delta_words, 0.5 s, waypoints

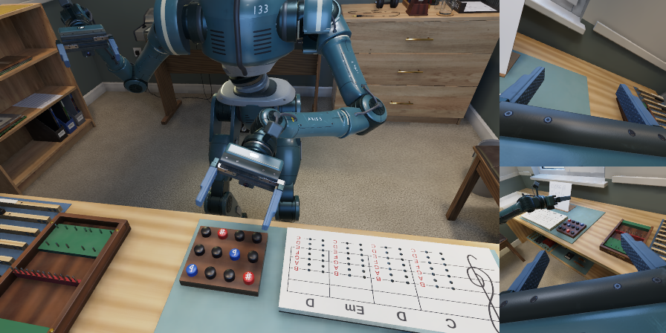R -425 250 784, 47 31 -83, -85 -10 -51, 110. L -51 382 354, -33 22 -92, -93 -25 27, 110. Base. Camera 1349, -4 63 78, 100 6 0

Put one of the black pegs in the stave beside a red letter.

R right 0 L right 27 down 94 away 34 tipaway 19 ccw 8 tipright 18 B500500500
